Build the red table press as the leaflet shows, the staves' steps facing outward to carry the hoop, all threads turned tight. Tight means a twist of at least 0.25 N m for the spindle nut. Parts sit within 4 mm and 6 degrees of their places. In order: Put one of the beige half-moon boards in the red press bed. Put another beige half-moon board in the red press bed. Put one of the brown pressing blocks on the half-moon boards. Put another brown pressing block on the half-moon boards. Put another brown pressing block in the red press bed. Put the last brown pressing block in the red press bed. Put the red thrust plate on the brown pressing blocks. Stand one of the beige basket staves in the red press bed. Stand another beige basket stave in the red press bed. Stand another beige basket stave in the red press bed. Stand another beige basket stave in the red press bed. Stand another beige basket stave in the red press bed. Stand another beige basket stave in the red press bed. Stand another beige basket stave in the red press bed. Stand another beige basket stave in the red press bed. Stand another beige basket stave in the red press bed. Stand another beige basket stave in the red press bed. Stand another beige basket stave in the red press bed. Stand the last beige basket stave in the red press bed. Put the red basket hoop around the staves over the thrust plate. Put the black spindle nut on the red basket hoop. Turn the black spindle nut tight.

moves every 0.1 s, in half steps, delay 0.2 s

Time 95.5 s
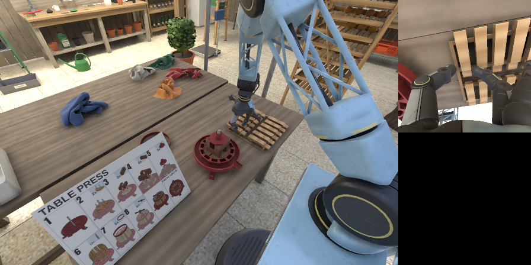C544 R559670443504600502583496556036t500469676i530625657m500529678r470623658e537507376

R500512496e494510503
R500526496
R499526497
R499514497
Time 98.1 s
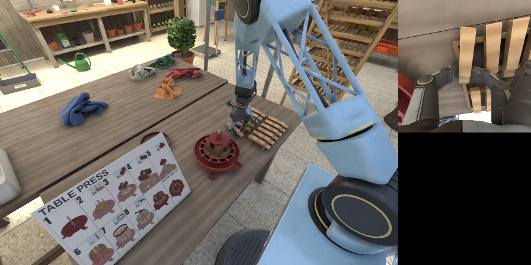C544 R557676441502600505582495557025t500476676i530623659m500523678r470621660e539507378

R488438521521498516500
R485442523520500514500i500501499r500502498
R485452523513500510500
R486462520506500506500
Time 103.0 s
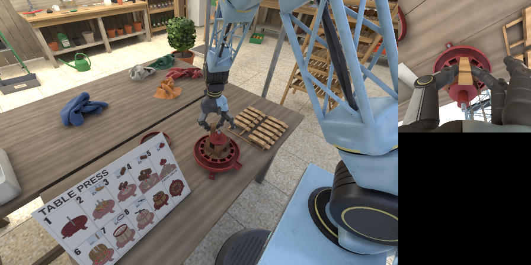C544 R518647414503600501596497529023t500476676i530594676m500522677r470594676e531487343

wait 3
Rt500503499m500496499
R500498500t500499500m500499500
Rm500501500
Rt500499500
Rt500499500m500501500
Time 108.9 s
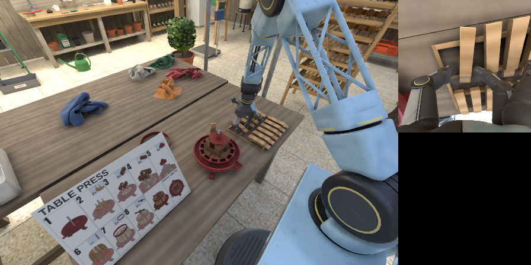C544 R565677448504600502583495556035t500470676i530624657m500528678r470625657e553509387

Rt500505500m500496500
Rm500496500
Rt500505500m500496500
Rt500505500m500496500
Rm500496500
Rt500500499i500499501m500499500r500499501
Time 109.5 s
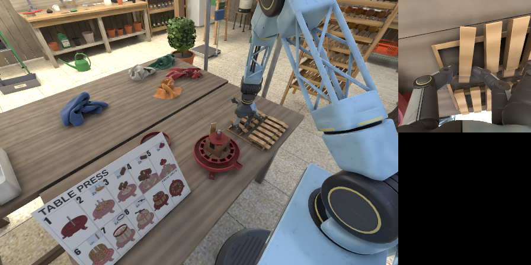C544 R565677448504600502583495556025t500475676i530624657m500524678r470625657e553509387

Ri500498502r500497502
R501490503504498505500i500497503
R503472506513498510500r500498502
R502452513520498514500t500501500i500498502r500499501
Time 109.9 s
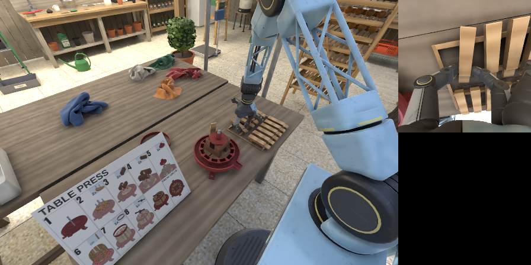C544 R565677448503600504582496556025t500475675i530623658m500523678r470622659e554508387

R494440515523498515500
R486438520524498518500i500499501
R485442523522498517500
R486452524516500512500
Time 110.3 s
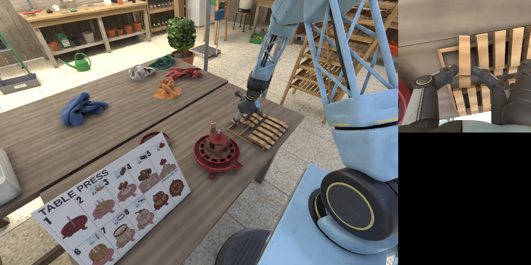C544 R563665452492598520582495557025t500475675i530621660m500523678r470620661e571497381

R486464522
R482466511m500498499
R480462498
R465454480
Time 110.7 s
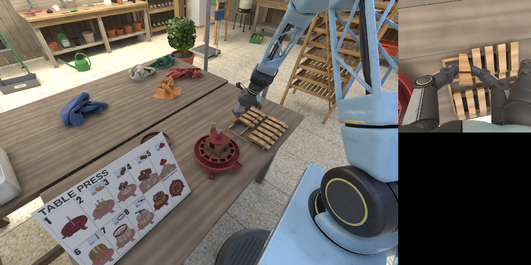C544 R560656457487595527582495557025t500475675i530621661m500523678r470620660e576492376

R436450462498498499500e460466445
R416450450498496499500e460464441
R404456442497492498500m500499500e465468444
R399466434493484496500e468476450
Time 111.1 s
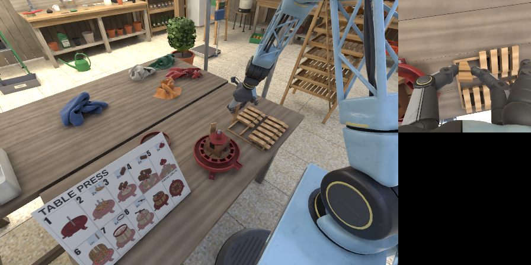C544 R548645449487596526582495558025t500475676i530621661m500523678r470620660e569485365

R396476432491474492500e462484458
R399476431489464491500e458488460
R403466432486456488500e461488460
R410460424487452486500e469486457
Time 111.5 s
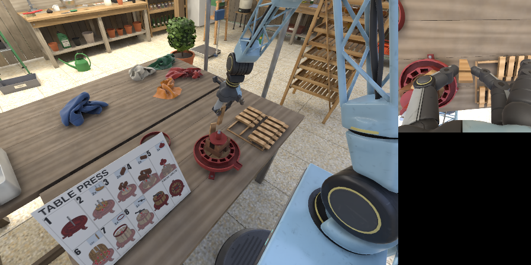C544 R526639434488598518569495572025t500475676i530621661m500523678r470620660e561480355

R418466413488452484500e474486456
R435482404490454485500e477488459
R456500402492460486500e478490465
R476514413493468487500e481494476
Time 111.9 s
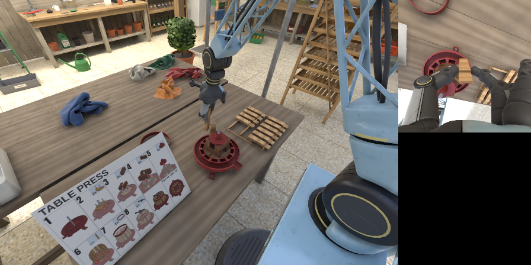C544 R507632412496600507535495593025t500475676i530621661m500523678r470620660e554477345

R487522438496478491500
R493524464497488496500
R497524485
R502520497
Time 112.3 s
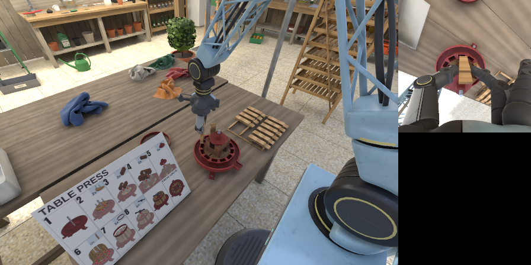C544 R505636401500600505522495598025t500475676i530621661m500523678r470620660e550477341

R502512501
hold
hold
hold
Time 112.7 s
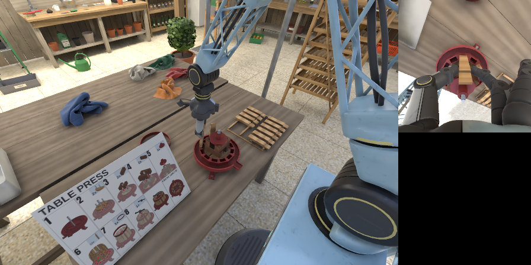C544 R505639400500600504522496598025t500475676i530621661m500523678r470620660e549478343

Rt500504499i500499501m500494498r500498501
Rt500506499i500495504m500491497r500492506
Ri500492506
Ri500492506r500492506
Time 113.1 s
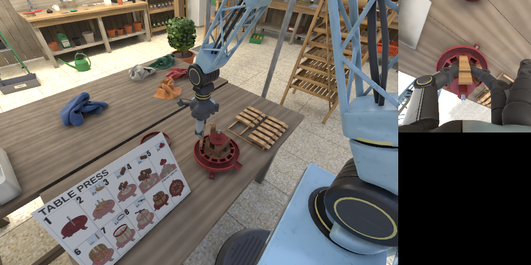C544 R505639400500600504522496598023t500476675i530619662m500522678r470618662e549478343

Ri500492506m500491497r500492505
Ri500492505r500492505
R500500500499502497500i500493504r500492505
Rr500492505
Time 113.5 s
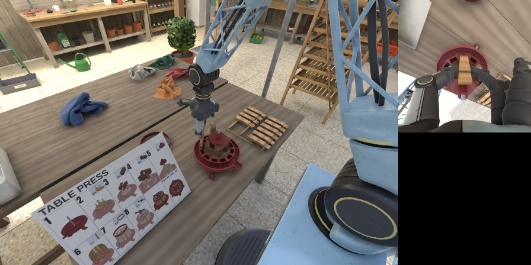C544 R505639400500600504522496598023t500476676i530609669m500522678r470608669e549478343

R502500501499502497500t500506498i500494503r500492504
R502500501501502498500i500493504r500493503
R500502500
R500504500i500495502r500497502
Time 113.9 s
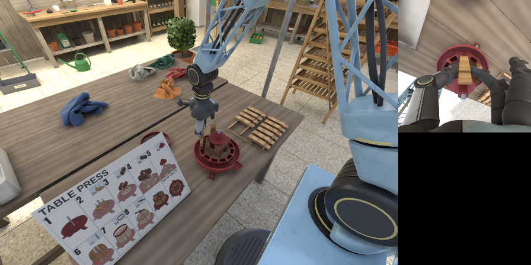C544 R505639400502600504523496597022t500476676i530601673m500522678r470598675e548478343

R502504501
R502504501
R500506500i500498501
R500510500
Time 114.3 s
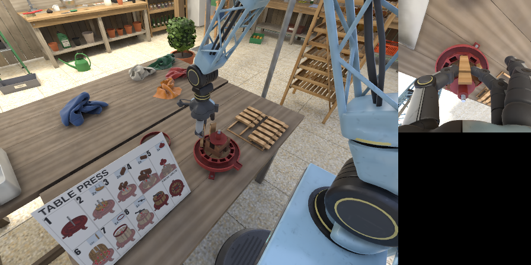C544 R505640401502600504523495597022t500476676i530596676m500522678r470595676e548479343

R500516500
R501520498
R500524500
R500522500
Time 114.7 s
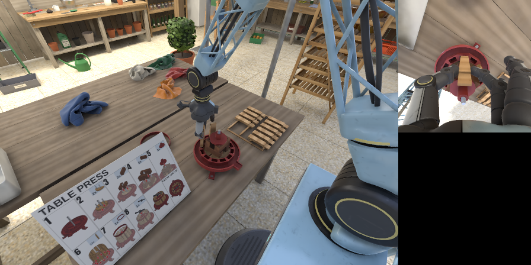C544 R505643400502600504523495597022t500476676i530595676m500522677r470595677e546480345

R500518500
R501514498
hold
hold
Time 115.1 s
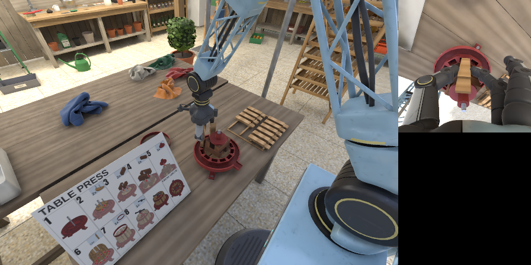C544 R505646400502600504523495597022t500476676i530595676m500522677r470595677e544482346

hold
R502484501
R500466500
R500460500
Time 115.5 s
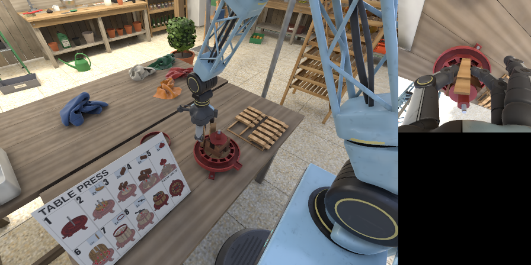C544 R505645400502600504523495597022t500476676i530595676m500522677r470595677e545481346

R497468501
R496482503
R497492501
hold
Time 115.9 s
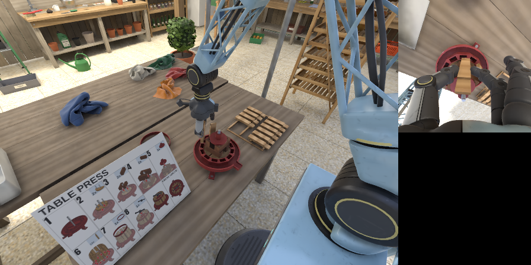C544 R505638401502600504523495597022t500476676i530595676m500522677r470595677e548478342

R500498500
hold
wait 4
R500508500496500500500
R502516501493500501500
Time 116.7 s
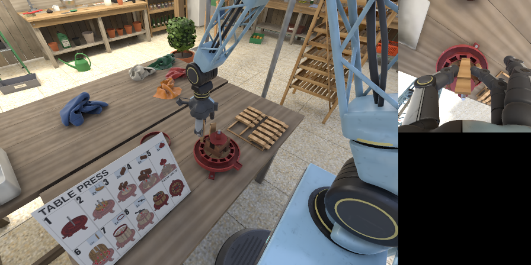C544 R505638401502600504523495597022t500476676i530595676m500522677r470595677e548478342

R501522503490498501500
R502520501490498501500
R502516501492498502500
R500514500495500502500
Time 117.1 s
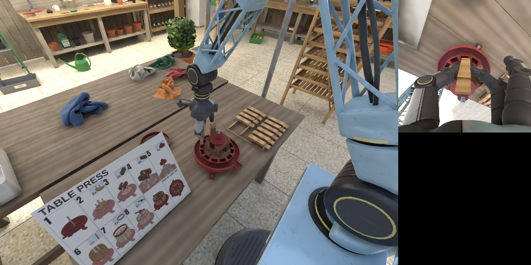C544 R505642401502600498522502597023t500476676i530595676m500522677r470595677e548481348

R502510501497500501500
R500506500497500501500
R500504500
hold
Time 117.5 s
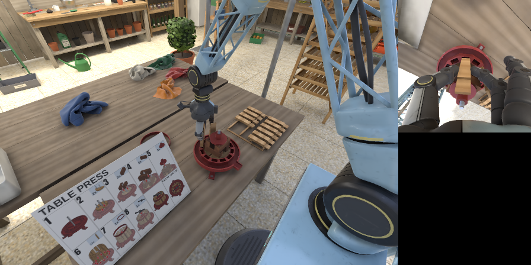C544 R505644401501600494522505597023t500476676i530595676m500522677r470595677e548482351

R500504500
R500506500
R500508500
R500510500
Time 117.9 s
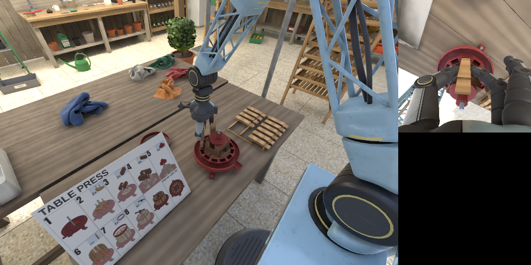C544 R505645401501600494522506597023t500476676i530595676m500522677r470595677e547483352

R501514498
R500518500
R500520500
R500518500
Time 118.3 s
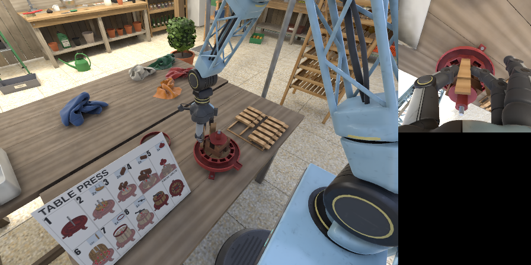C544 R505649401501600494522506597023t500476676i530595676m500522677r470595677e546485353

R500514500
R500510500
hold
hold
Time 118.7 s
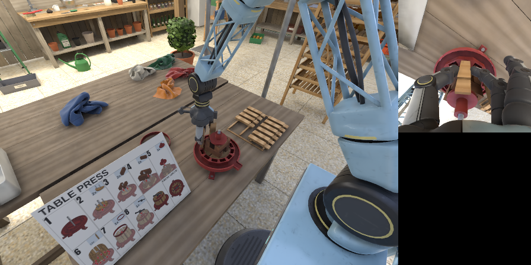C544 R505652401501600494522506597022t500476676i530595676m500522677r470595677e544486355

Rt500504499m500494499
R500500500t500501500m500498500
Rt500499500m500501500
R500500500
Rt500499500
R500498500t500499500m500501500
R500490500t500497500m500503500
R500480500t500495500m500504500
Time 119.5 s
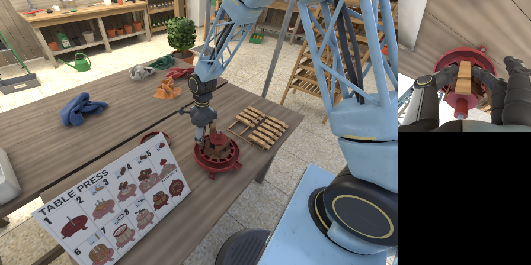C544 R505652401501600494522506597026t500474676i530595676m500524678r470595677e545486355

R500462500i500507497r500507496
R500452500i500517491r500517491
R500466500i500520488r500517490
Ri500519486m500501500r500515490
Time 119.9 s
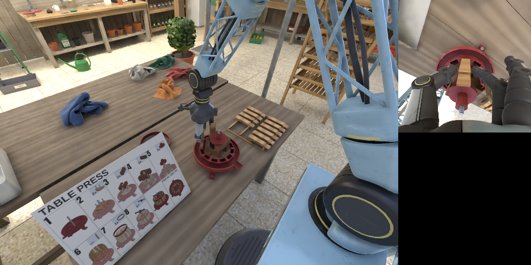C544 R505643401501600494522505597034t500470676i530606671m500528678r470607671e548482351

Ri500513490r500508494
Ri500509493r500509493
R502496501i500506496
R504482500500502500500r500505496
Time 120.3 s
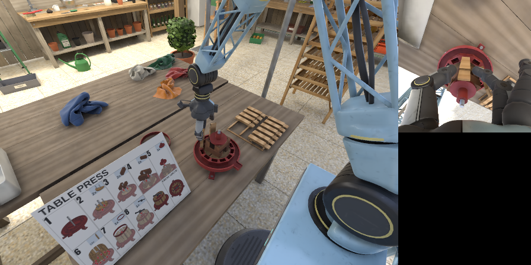C544 R505643401501600494522505597035t500470676i530622659m500528678r470616665e548482350

R509460500500506500500r500505496
R521424500503512499500r500505496
R534400505503516499500i500502498r500505495
R556404515503518499500
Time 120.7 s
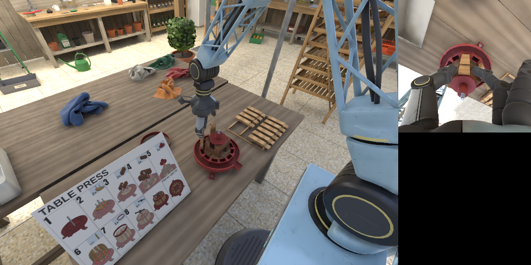C544 R508631401501600495528504596035t500470676i530623659m500528678r470621660e553477344

R576428531503520499500r500504496
R598466546501518498500r500503497
R609498555501516498500r500503497
R614522559501518498500e530506533
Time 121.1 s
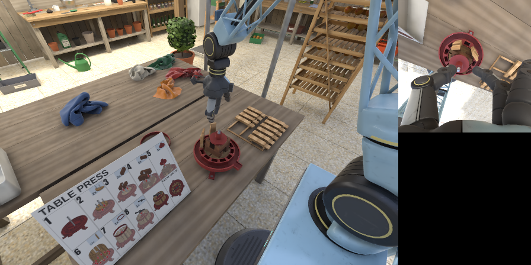C544 R523618407500600497540502592036t500470676i530623659m500528678r470620661e564470335

R612536558501522498500r500503497
R606546560504530497500r500503497
R598556562506538497500r500506494
R584566570506538497500
